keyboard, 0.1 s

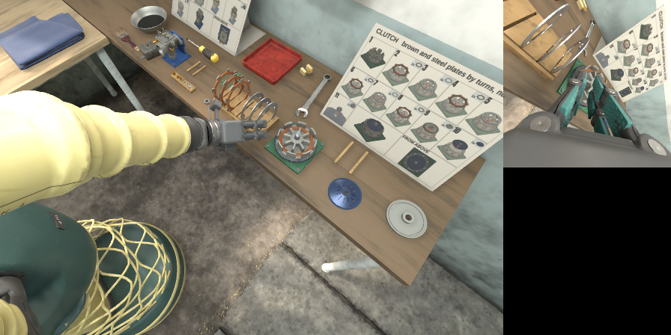R 8 570 388, 75 52 41, 66 -63 -41, 14. Base. Camera 691, -2 91 42, 100 2 0

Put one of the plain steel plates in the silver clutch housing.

> a4 w5 i4 e2 j4
